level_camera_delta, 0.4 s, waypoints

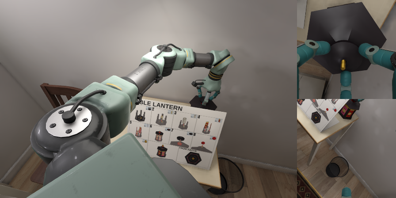R 440 298 -70, -21 52 83, 97 -2 26, 142, tips 0 -82 147, 71 41 147, -71 41 147. L 309 547 509, 0 100 0, -60 0 80, 48, tips 0 28 146, 30 -17 146, -28 -17 146. Base. Head 52 47. Camera 715, 0 73 68, 100 0 0

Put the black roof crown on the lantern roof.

R500500500500500500500 L500506499500500500485t499491497i486506496m516508494 B500500500
